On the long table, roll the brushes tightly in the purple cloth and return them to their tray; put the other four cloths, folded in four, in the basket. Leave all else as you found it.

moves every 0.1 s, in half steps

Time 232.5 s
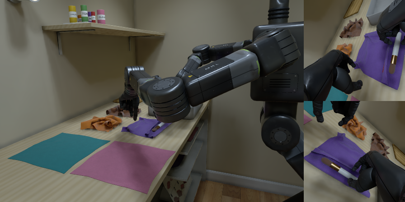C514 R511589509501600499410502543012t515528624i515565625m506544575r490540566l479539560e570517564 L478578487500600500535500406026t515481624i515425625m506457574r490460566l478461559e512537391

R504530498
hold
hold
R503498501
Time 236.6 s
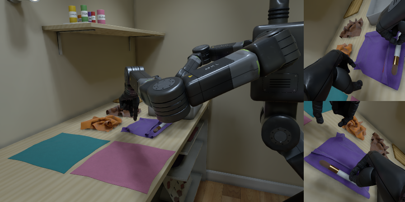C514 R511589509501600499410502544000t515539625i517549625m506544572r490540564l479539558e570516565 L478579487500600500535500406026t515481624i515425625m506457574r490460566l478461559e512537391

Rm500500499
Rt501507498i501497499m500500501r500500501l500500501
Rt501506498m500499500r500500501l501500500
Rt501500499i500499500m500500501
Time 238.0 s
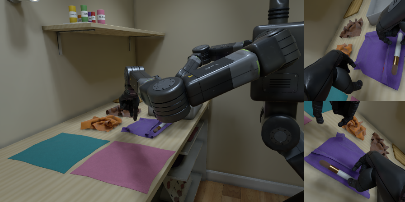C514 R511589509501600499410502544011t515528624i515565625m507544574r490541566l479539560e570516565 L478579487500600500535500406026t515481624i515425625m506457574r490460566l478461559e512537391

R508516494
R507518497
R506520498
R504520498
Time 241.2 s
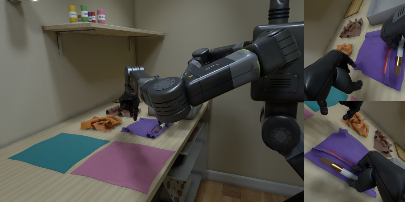C514 R512596508501600499410501544006t514527625i516553626m507544566r491541558l479540553e570521563 L478579487500600500535500406026t515481624i515425625m506457574r490460566l478461559e512537391

R504500500t502513497i502488496m500501498l500501498
R504496500m500501498r499501499
R503490501l500501499
R503484501
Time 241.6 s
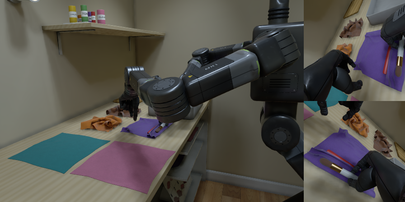C514 R512595508501600499410502544006t515527625i517552626m507545562r490542556l478542551e570521564 L478579487500600500535500406026t515481624i515425625m506457574r490460566l478461559e512537391

R502482499
R502482499e498486501
R503482501e497484499
R503482501
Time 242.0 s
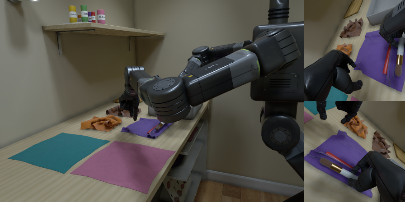C514 R512591507501600499410502544006t515527625i517552626m507545562r490542556l478542551e570518564 L478578487500600500535500406026t515481624i515425625m506457574r490460566l478461559e512537391

R503484501
R502486499
hold
hold
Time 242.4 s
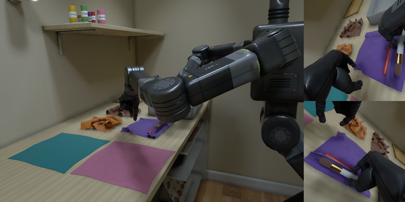C514 R512589507501600499410502544006t515527625i517552626m507545562r490542556l478542551e570517564 L478579487500600500535500406026t515481624i515425625m506457574r490460566l478461559e512537391

R503498501
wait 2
R493498505
R486498508
R482498510
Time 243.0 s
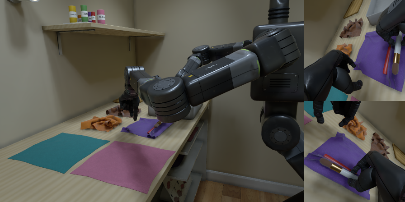C514 R510589509501600499410502544006t515527625i517552626m507545562r490542556l478542551e570517564 L478579487500600500535500406026t515481624i515425625m506457574r490460566l478461559e512537391

R480496509
R478496510
R475498513
R475500513
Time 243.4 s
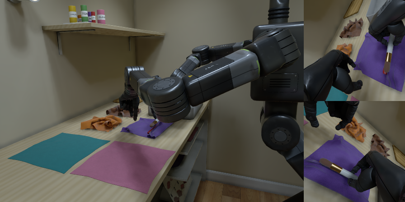C514 R505589511502600499410502544006t515527625i517552626m507545562r490542556l478542551e569517564 L478579487500600500535500406026t515481624i515425625m506457574r490460566l478461559e512537391

R473500514
R472504512e492498492
R475508513
R479514511
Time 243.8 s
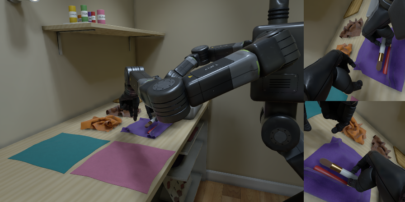C514 R499591513502600499410502544006t515527625i517552626m507545562r490542556l478542551e568517562 L478579487500600500535500406026t515481624i515425625m506457574r490460566l478461559e512538391

R484516509
R492520506
R497522503
R500520500
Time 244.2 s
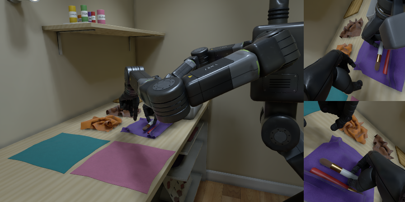C514 R497595514502600499410502544006t515527625i517552626m507545562r490542556l478542551e568520561 L478579487500600500535500406026t515481624i515425625m506457574r490460566l478461559e512537391

R502518499
R503510501
hold
hold
hold
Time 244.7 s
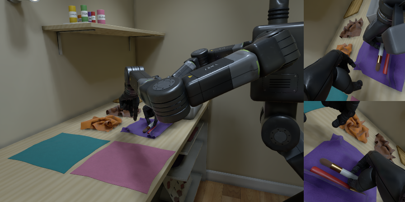C514 R497598514501600499410502544006t515527625i517552626m507545562r490542556l478542551e568522561 L478579487500600500535500406026t515481624i515425625m506457574r490460566l478461559e512537391

R502498499t501510498i501491497r500501500
Rt500503499i500497499
Rt500499500i500501500r500499500
Rt500499500i500501500r500499500
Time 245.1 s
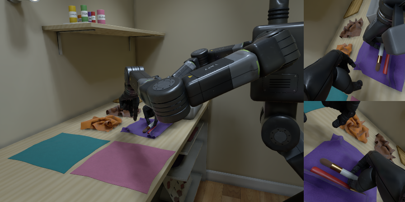C514 R497598514501600499410502544008t514526625i516554626m507545562r490542556l478542551e568522561 L478579487500600500535500406026t515481624i515425625m506457574r490460566l478461559e512537391

Rt500499500i500502500
Rt500498500i500502500
Rt500495500i499507500m500500502r500500501l500499501
Rt501494500i499514500r500498503
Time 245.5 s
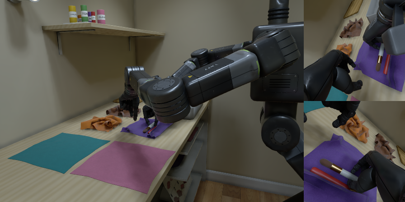C514 R497598514501600499410502544014t514523625i516558626m507545563r490542557l478541551e568522561 L478579487500600500535500406026t515481624i515425625m506457574r490460566l478461559e512537391

Rt501496500m500500505r500499506l501498505
Ri499507500m500499508l500499503
Rr500500503l501499506
Rm500501504r500500502
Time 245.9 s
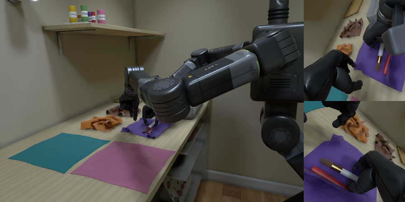C514 R497598514501600499410502544021t515520625i515568626m507544571r490540563l479540557e568522561 L478579487500600500535500406026t515481624i515425625m506457574r490460566l478461559e512537391

Rm500500502r500500502
Rt500501500m499500502r500500502
Rr500500502l500500501
Rm500500502r500500502
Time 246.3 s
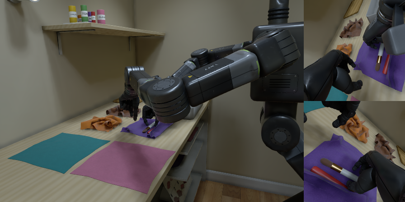C514 R497598514501600499410502544020t515521625i515568626m506544573r490540565l479539559e568522561 L478579487500600500535500406026t515481624i515425625m506457574r490460566l478461559e512537391

Rm500500501
Rt500502500
Rt500503500
Rt500504500
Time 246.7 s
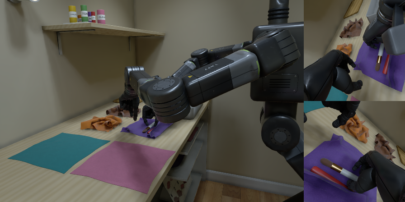C514 R497598514501600499410502544018t515523625i515568626m506544574r490540566l479539560e568522561 L478579487500600500535500406026t515481624i515425625m506457574r490460566l478461559e512537391

R503492501 L505498502500496500500
R503480501t500502500 L510498502502492499500
R503468501 L515498504501488497500
R505462502500498500500e504474509 L515496504501484497500
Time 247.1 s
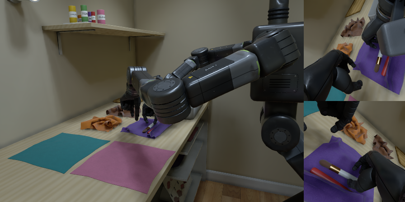C514 R497594514501600499410502544016t515525625i515568626m506544574r490540566l479539560e568520562 L480579487501600501541500409026t515481624i515425625m506457574r490460566l478461559e512538390

R513464505498496501500e509472516 L518496507501482497500
R520466511498492501500 L518498507501482497500
R525470517496488502500 L520500506503480497500
R526472519494484502500 L524500505503478497500
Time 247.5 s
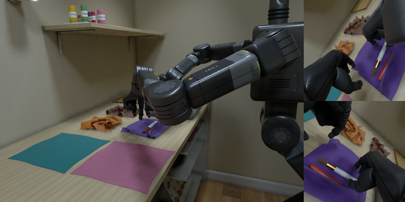C514 R501587517500600497408501538015t515525625i515568626m506544574r490540566l479539560e571515566 L483579489503600503553501415026t515481624i515425625m506457574r490460566l478461559e513539391

R529480522494484502500 L528500503503478497500
R529482522494484502500 L529502503503478497500
R528484520494484502500 L529502501503478497500
R526486519494486502500 L528504499503478497500
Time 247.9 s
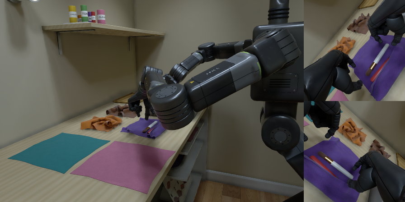C514 R506584520499600494404501528015t515525625i515568626m506544574r490540566l479539560e580513574 L488579489505600505564501423026t515481624i515425625m506457574r490460566l478461559e514542390

R525488517494486502500 L527504497501480497500
R523488518496488502500 L527504497501482497500
R522488516496488502500 L525504498501484497500
R519488514496490502500 L523502499501484497500
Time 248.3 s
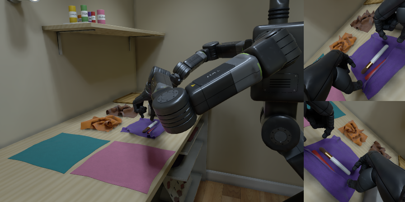C514 R511582524499600490402500519015t515525625i515568626m506544574r490540566l479539560e587512580 L494581489506600508575500434026t515481624i515425625m506457574r490460566l478461559e515545390

R515490509496492502500e521488513 L517502499501488497500
L510500498
R503496501
hold
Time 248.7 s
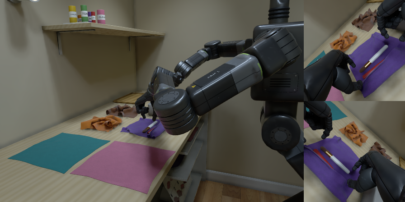C514 R512581525498599489401500516015t515525625i515568626m506544574r490540566l479539560e590510581 L495581489507599508577500437026t515481624i515425625m506457574r490460566l478461559e516546391

hold
R501502497499500498500t500503500i500496500 L503502497500498500500t500498500i500501500
R500504496498502494500t500504499i501494499 L504508494t500492500i500507500
R499506492495504493500t500510498i501489497m500500498r500500498l500500498 L505510491501496497500t500498500i500501500
